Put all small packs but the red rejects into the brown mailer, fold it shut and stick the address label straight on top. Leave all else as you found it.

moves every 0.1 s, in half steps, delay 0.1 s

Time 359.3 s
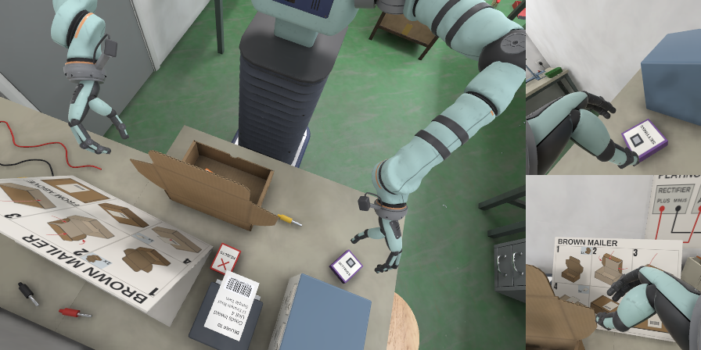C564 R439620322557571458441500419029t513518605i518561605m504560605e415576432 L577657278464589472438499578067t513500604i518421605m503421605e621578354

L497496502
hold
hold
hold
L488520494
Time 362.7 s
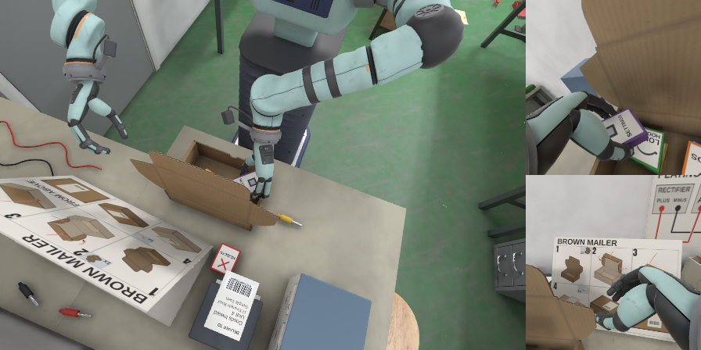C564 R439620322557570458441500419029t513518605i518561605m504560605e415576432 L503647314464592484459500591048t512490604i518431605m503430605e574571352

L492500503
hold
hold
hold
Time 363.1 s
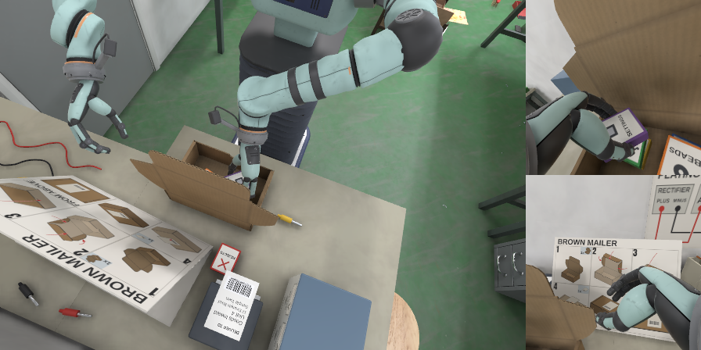C564 R439620323557570458441500419029t513518605i518561605m504560605e415576432 L498649315464592485461500592048t513490605i518431605m503430605e570573352

hold
L503498500
L506498501
hold
hold
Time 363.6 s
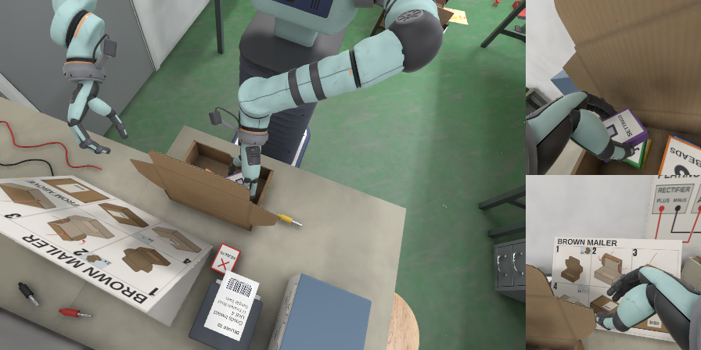C564 R439620322557570458441500419029t513518605i518561605m504560605e415576432 L498649315464592485461500592048t513490605i518431605m503430605e570573352

hold
L500528493
L496558488
L497556490
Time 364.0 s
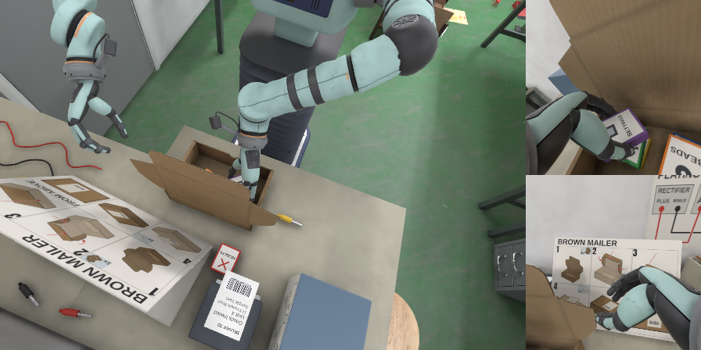C564 R439620323557570458441500419029t513518605i518561605m504560605e415576432 L498654314464592485461500592048t513490605i518431605m503430605e570576352

L502538496t501489499i500507499m500503500
L504518502t500496500i500502500m500501500
L504502502t500501500i500499500m500499500
Li500499500m500499500
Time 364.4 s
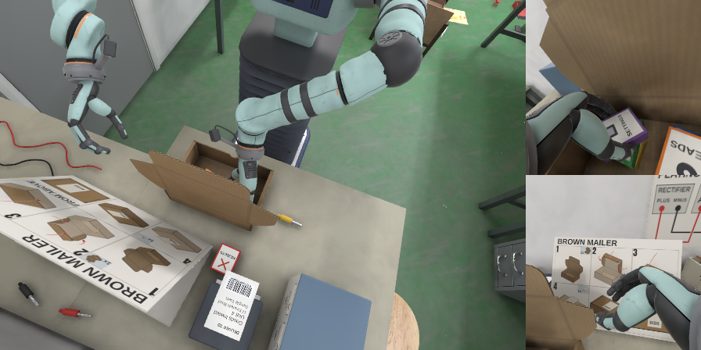C564 R439620322557570458441500419029t513518605i518561605m504560605e415576432 L497661313464592485461500592049t513491605i518430605m503430605e567583352

Lt500502500i500498500m500498500
Lt500502500i500498500m500497500
Lt500506500i500495500m500495500
Lt500504500i500496500m500497500
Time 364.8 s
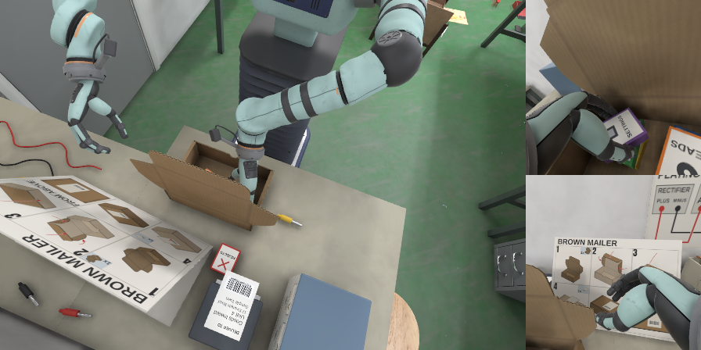C564 R439620322557570458441500419029t513518605i518561605m504560605e415576432 L498661313464592485461500592053t513493605i518428605m503427605e567583352

hold
hold
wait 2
L511462501498502501500t500495500i500505500m500506500
L526424501500504503500t500490500i500511500m500511500
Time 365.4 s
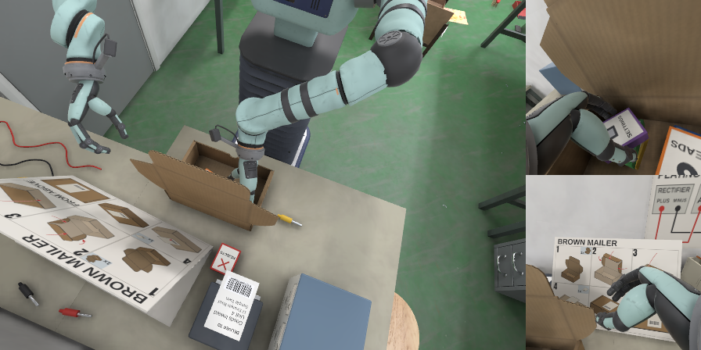C564 R439620322557570458441500419029t513518605i518561605m504560605e415576432 L498660313464592485461500592060t513497605i518425605m503425605e567583352

L552410493499508506500t500489500i500512500m500512500
L579410482498512511500t500489500i500511500m500507500
L593412477498516514500t500497500i500505500m500505500
L597412476498518514500t500497500i500503500m500503500
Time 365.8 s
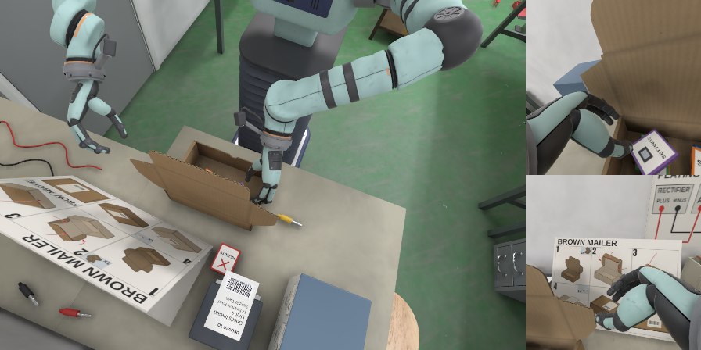C564 R439620323558570458441500419029t513518605i518561605m504560605e415576432 L510641310457589486468499595036t513485605i518438605m503436605e584570350

L596412474498518514500t500500499m500501500
L589418472498520514500t500495499i500504499m500501500
L560436454497528522500t500498500i500501500m500501500
L530456437495536529500t500497500i500502500
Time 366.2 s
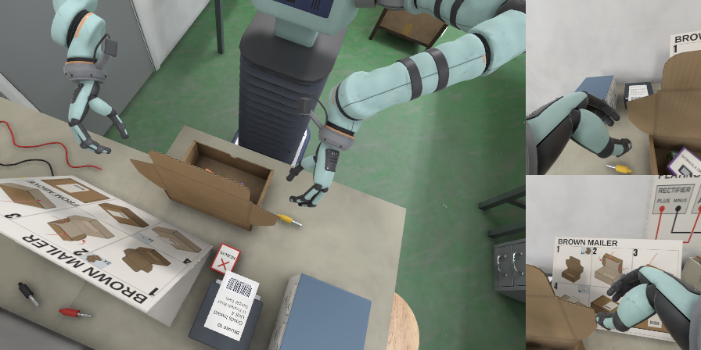C564 R439620323557570458441500419029t513518605i518561605m504560605e415576432 L529624303445583493483498599031t513483604i518441605m503438605e612563355

L503478435495534529500t501493499i500504499m500503499
L487494444495528524500t500500501i500499500m501500500
L487498467497516515500t500501500m500499500
Lm500499501
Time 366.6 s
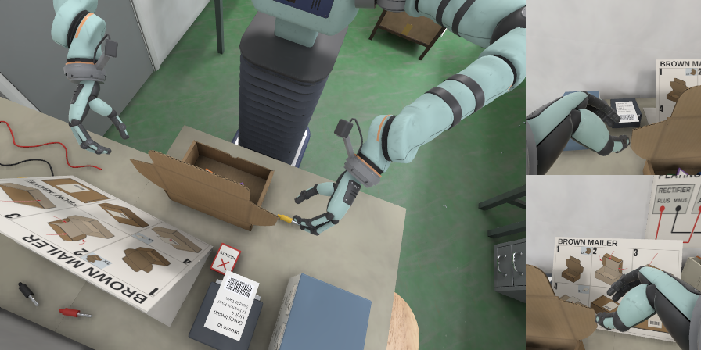C564 R439620322557571458441500419029t513518605i518561605m504560605e415576432 L529620290430572505507499600026t513479604i518442605m504440605e618568356

Lt500502500
hold
hold
hold
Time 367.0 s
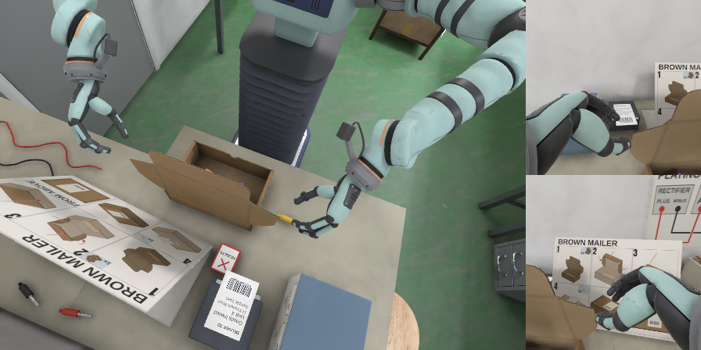C564 R439620323557570458441500419029t513518605i518561605m504560605e415576432 L529619290429570505507500600030t513482605i518440605m503439606e618569355

L497500502
hold
L499498506
hold
